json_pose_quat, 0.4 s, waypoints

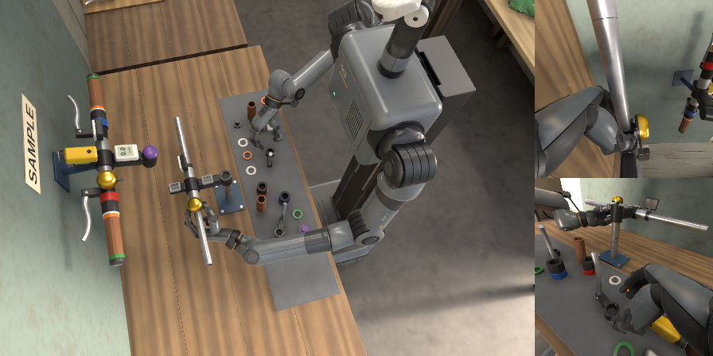R 293 -158 910, -11 45 -89, 97 23 0, 44, tips 16 17 124, 26 78 124, 6 77 124, -13 40 66. L 590 74 1019, 21 -87 46, -95 -6 32, 29, tips 16 -22 124, 25 -68 124, 6 -68 124, -14 -43 57. Base. Camera 530 531 2210, -14 -39 -91, -96 27 3
{"right": {"position": [0.293, -0.158, 0.910], "rotation": [0.187, -0.604, -0.761, -0.147], "gripper": 0.044, "thumb": [0.016, 0.017, 0.124], "index": [0.026, 0.078, 0.124], "middle": [0.006, 0.077, 0.124], "ring": [-0.013, 0.040, 0.066]}, "left": {"position": [0.590, 0.074, 1.019], "rotation": [0.642, 0.462, -0.243, 0.561], "gripper": 0.029, "thumb": [0.016, -0.022, 0.124], "index": [0.025, -0.068, 0.124], "middle": [0.006, -0.068, 0.124], "ring": [-0.014, -0.043, 0.057]}, "base": [0.000, 0.000, 0.000]}

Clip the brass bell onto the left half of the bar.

{"right": {"thumb": [0.017, 0.017, 0.124], "middle": [0.006, 0.076, 0.124], "ring": [-0.013, 0.041, 0.066]}, "left": {"position": [0.590, 0.076, 1.018], "rotation": [0.595, 0.488, -0.226, 0.597], "thumb": [0.016, -0.024, 0.124], "index": [0.025, -0.069, 0.124], "middle": [0.006, -0.070, 0.125]}}
